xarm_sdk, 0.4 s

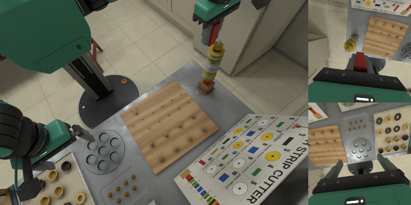R 603 -92 1047, 0 0 -100, 0 -100 0, 110. L 575 411 1093, 1 0 -100, -1 -100 0, 26. Camera 816 95 1457, -42 15 -90, 57 81 -13
right.set_servo_cartesian([603.0, -92.1, 1046.9, 179.9, 0.1, 0.0])
right.set_gripper_position(850)
left.set_servo_cartesian([575.3, 411.2, 1093.4, 179.7, -0.4, -0.7])
left.set_gripper_position(198)

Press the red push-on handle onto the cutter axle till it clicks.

right.set_servo_cartesian([603.1, -92.0, 1046.9, 179.9, 0.2, 0.0])
left.set_servo_cartesian([581.6, 455.6, 1084.7, 180.2, -0.4, -0.6])
left.set_gripper_position(0)
